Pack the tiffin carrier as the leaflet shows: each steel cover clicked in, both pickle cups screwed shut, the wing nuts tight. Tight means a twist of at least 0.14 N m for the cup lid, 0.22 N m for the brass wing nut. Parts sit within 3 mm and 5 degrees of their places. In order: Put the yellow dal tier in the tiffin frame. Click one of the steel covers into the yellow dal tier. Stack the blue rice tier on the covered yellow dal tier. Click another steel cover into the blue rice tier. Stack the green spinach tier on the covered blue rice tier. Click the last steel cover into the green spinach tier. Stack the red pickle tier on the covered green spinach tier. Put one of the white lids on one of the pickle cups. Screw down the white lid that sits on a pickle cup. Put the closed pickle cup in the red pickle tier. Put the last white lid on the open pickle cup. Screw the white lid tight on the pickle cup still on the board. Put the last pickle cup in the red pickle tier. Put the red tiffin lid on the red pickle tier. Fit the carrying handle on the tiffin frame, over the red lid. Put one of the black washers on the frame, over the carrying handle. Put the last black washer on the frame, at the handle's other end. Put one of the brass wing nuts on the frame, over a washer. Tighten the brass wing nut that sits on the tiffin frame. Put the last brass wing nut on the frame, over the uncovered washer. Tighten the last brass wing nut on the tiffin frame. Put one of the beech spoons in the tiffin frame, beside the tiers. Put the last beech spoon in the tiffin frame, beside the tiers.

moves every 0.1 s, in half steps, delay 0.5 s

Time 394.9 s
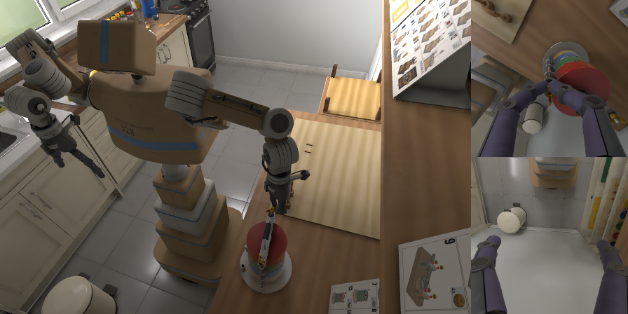C548 R373642373500600500595500469126t500426646i500574647e350578428 L516674355500600500530500405000t500507645i500492646e465585375

hold
L499498504
L499500504
L499502504
L499504502
L499506502
L499506504
L499506504
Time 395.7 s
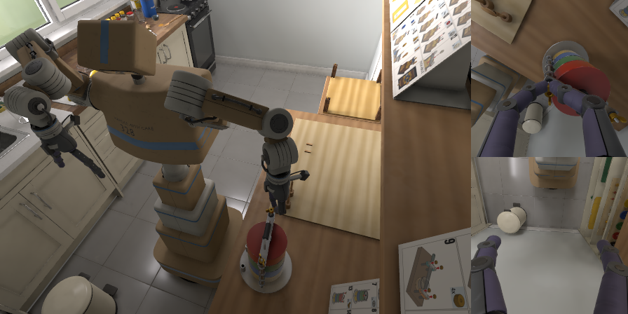C548 R373642373500600500595500469126t500426646i500574647e350578428 L515674355500600500530500405000t500507645i500492646e465585375

L497506503
L497506503
L499506504
hold
L497496503
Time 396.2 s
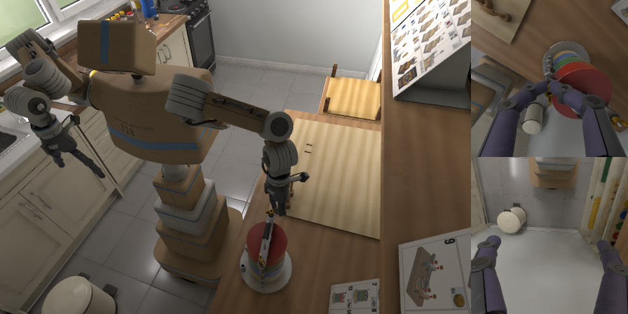C548 R373642372500600500595500469126t500426646i500574647e350578428 L515676355500600500530500405000t500507645i500492646e465586374

hold
hold
hold
hold
hold
Lt500487493i500522488
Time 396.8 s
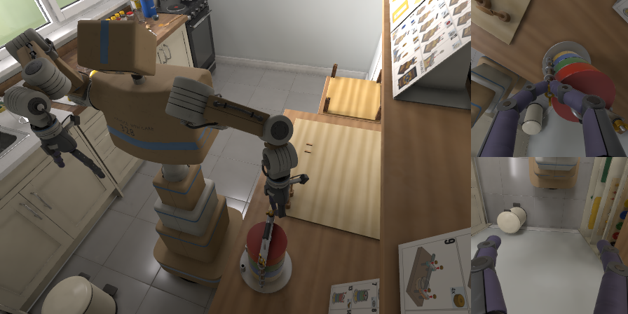C548 R374642372500600500595500469126t500426646i500574647e350578428 L515678355500600500530500405000t500507646i500493646e466587373

Lt500494497i500510495
Lt500501500i500499500
Lt500502500i500497500
Lt500504500i500496500
Lt500505500i500495500
Lt500505500
hold
Lt500503500i500498500
L500490503t500503500i500497500
L500482503
L497478503t500505500i500495500
L497476503t500502500i500497500
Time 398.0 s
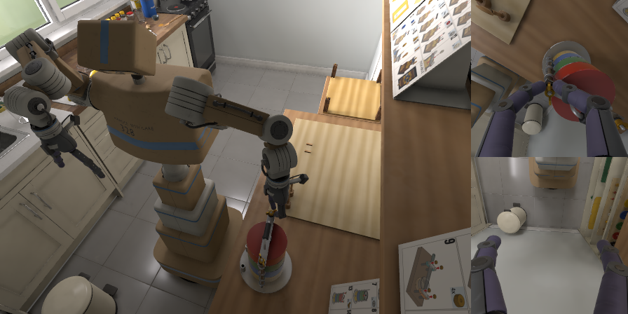C548 R373642373500600500595500469126t500426646i500574647e350578428 L515678355500600500530500405010t500513646i500487646e465587373

L493482505500490500500t500513500i500486500
L488490508500476500500t500523500i500476500
L484496510500468500500t500528500i500472500
L483496512500466500500
L481496510500466500500
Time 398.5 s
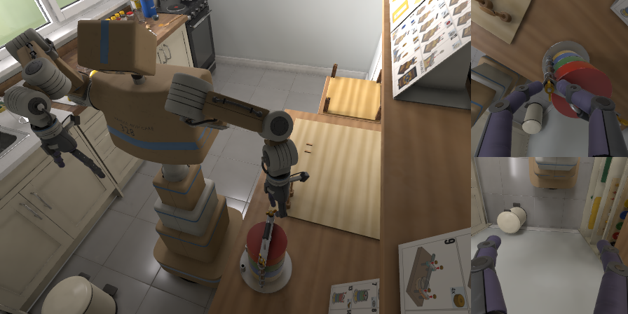C548 R374642373500600500595500469126t500426646i500574647e350578428 L515675355500600500530500405020t500519646i500483647e465585374

L481496510500466500500t500503500
L484498510502466501500
L484498510502466501500
L483498512500466500500
L481496510500464500500
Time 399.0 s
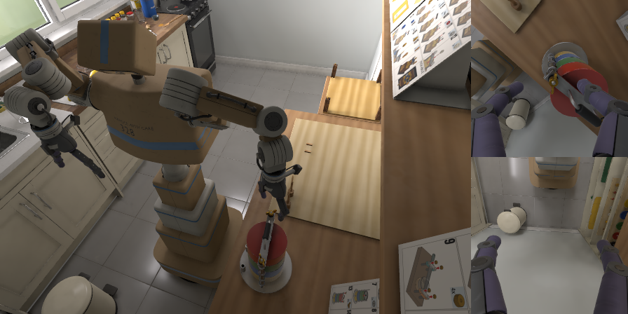C548 R373642372500600500595500469126t500426646i500574647e350578428 L512673357500600499552499414076t500547646i500455647e462584376

L481496510500466500500
L481496510500466500500e488494511
L484496510500466500500e490494512
L484498510500466500500e490496510
L482498509500466500500
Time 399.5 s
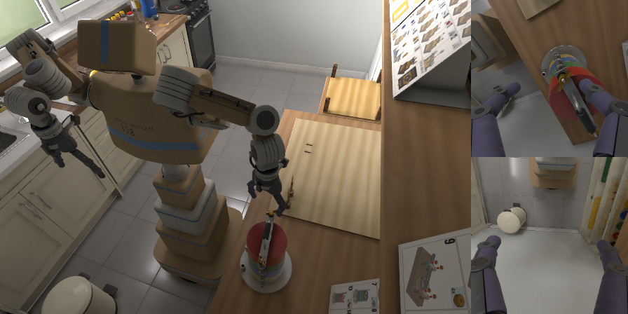C548 R374642372500600500595500469126t500426646i500574647e350578428 L508674358500600500576500435080t500549646i500452647e458583378

L481496510500466500500
L488502508500476500500
L495512506
L499518504
L500518503
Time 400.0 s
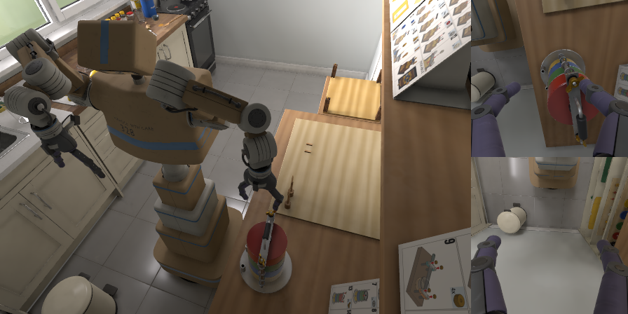C548 R374642373500600500595500469126t500426646i500574647e350578428 L503674360500600500592500462080t500549646i500452647e455582381

L497512503500500500500
L497504503
hold
hold
L506496499
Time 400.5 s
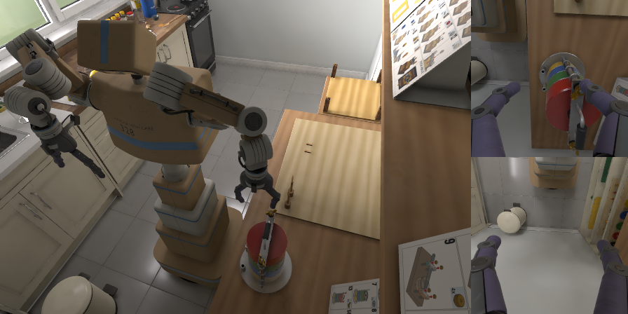C548 R374642372500600500595500469126t500426646i500574647e350578428 L502677361500600500597500475080t500549646i500452647e453582381

L512496495
L513498487
L510498482
L505498475
L499498473
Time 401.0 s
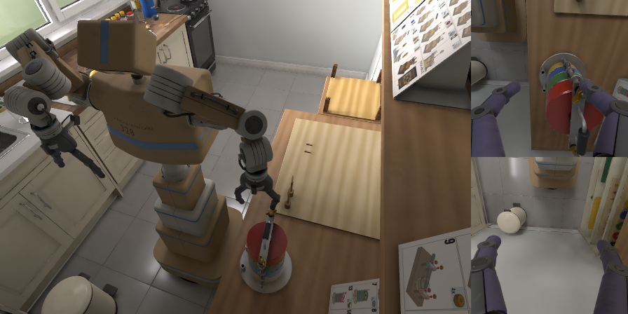C548 R373642373500600500595500469126t500426646i500574647e350578429 L502678361500600500597500475080t500549646i500452647e453583380

L486498476t500502500
L476496483
L468496492
L466496503
L470496517
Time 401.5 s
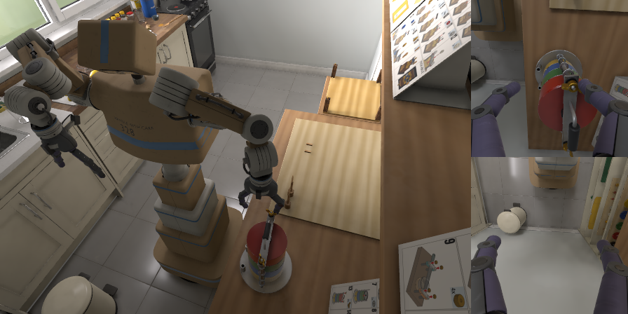C548 R374642373500600500595500469126t500426646i500574647e350578428 L504678357500600501597500476079t500548646i500452647e457584378

L477496528t500496500
L489498535t500494500
L502498538
L515498538t500494500
L526498529t500498500
